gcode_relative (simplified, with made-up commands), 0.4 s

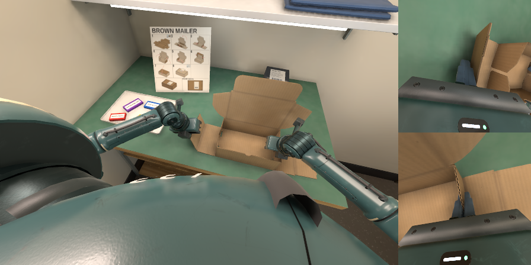R 530 -111 18, 52 6 -85, 13 -99 1, 2. L 456 206 21, 42 -26 -87, 13 -93 34, 0. Base. Head 24 53. Camera 93 30 568, 55 24 -80, 41 -91 0

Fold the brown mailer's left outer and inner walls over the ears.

T1 G91 G1 X0.0 Y0.0 Z0.0 A0.0 B0.0 C0.0 S0.0
T2 G91 G1 X2.4 Y-7.0 Z23.9 A-2.1 B-1.6 C0.6 S15.0
